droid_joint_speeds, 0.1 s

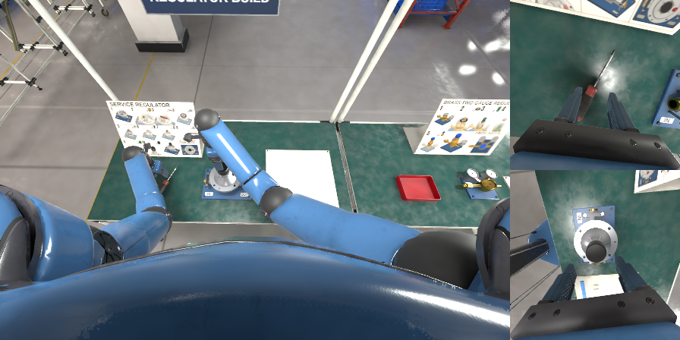R joints -42 34 75 0 -109 126, 483 152 262, 0 0 -100, 99 10 0, 72. L joints 33 18 67 4 -79 145, 495 468 84, 13 0 -99, -2 -100 0, 46. Torso joints 845. Base. Camera 93 1 942, 45 1 -89, 2 -100 0

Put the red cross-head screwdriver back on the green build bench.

done
